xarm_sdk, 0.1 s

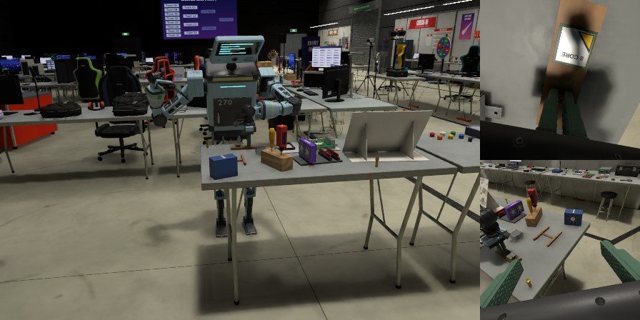R 319 -388 356, 78 50 -36, 59 -79 18, 110. L 425 63 28, 0 -1 -100, -100 3 0, 8. Base. Camera 2559 -238 611, -95 11 -30, 12 99 -2
right.set_servo_cartesian([319.1, -388.1, 355.8, 154.1, -66.4, 60.7])
right.set_gripper_position(850)
left.set_servo_cartesian([425.2, 63.1, 28.2, 180.0, -0.4, -91.6])
left.set_gripper_position(62)
base.move(0.0, 0.0, 0.0)

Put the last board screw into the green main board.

left.set_servo_cartesian([425.1, 63.1, 31.2, 180.0, -0.5, -91.7])
left.set_gripper_position(0)
base.move(-0.1, 0.2, 0.0)
